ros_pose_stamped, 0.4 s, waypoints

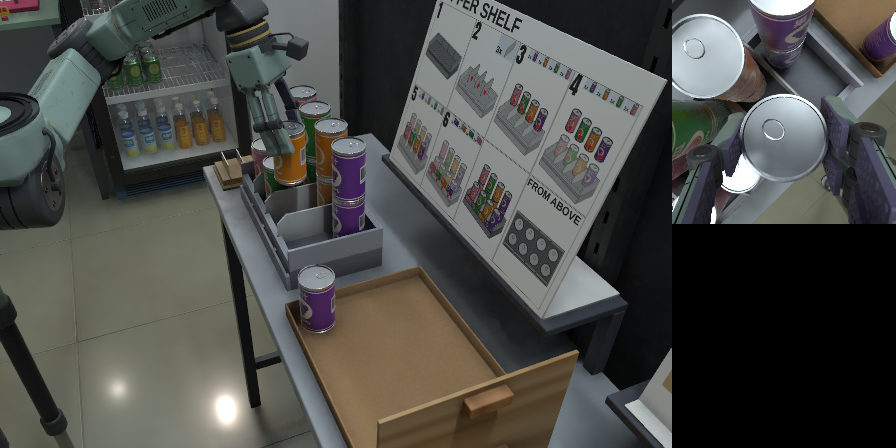R 619 32 217, 23 -25 -94, -71 -70 1, 51. Base. Camera 385 -776 655, 29 75 -59, 93 -37 -1
pose: {position: {x: 0.6193, y: 0.0321, z: 0.2168}, orientation: {x: 0.908, y: -0.381, z: 0.157, w: 0.070}}
gripper: {position: 0.0514}
base: {forward: 0.0000, left: 0.0000, turn_left: 0.000}

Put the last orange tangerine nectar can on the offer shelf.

pose: {position: {x: 0.6187, y: 0.0330, z: 0.1338}, orientation: {x: 0.887, y: -0.429, z: 0.155, w: 0.076}}
gripper: {position: 0.0418}
base: {forward: 0.0001, left: 0.0000, turn_left: 0.000}
